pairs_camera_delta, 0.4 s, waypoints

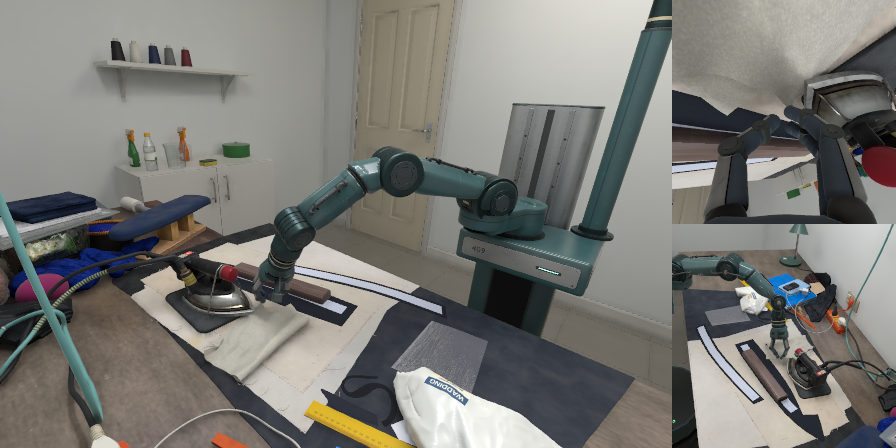R -165 170 798, -37 71 60, -92 -18 -35, 4, tips 0 -11 122, 10 7 123, -10 7 123. Camera 485, 3 -93 -36

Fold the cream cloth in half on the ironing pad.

position x=-6 y=+18 z=+6 rotation rx=+0.0 ry=-0.1 rz=+0.2 grip=-4 thumb thumb_x=+0 thumb_y=+6 thumb_z=+0 index index_x=+0 index_y=-4 index_z=+0 middle middle_x=+0 middle_y=-4 middle_z=+0
